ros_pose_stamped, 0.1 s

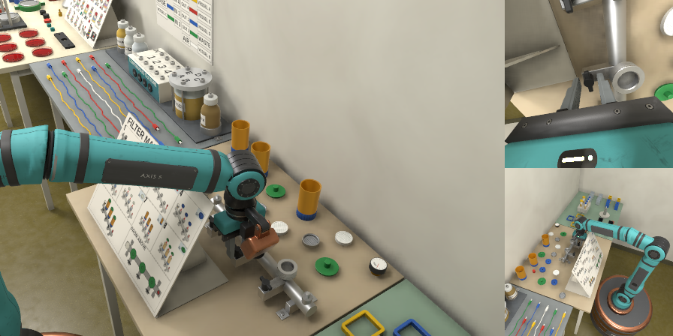R 319 -482 73, 0 1 -100, 71 -71 0, 31. Base. Camera -437 -615 901, 79 12 -61, 19 -98 5
pose: {position: {x: 0.3187, y: -0.4822, z: 0.0734}, orientation: {x: -0.924, y: -0.382, z: -0.001, w: 0.003}}
gripper: {position: 0.0305}
base: {forward: 0.0000, left: 0.0000, turn_left: 0.000}

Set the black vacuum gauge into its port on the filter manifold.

pose: {position: {x: 0.3186, y: -0.4820, z: 0.0753}, orientation: {x: -0.924, y: -0.382, z: -0.001, w: 0.003}}
base: {forward: 0.0000, left: -0.0002, turn_left: 0.000}
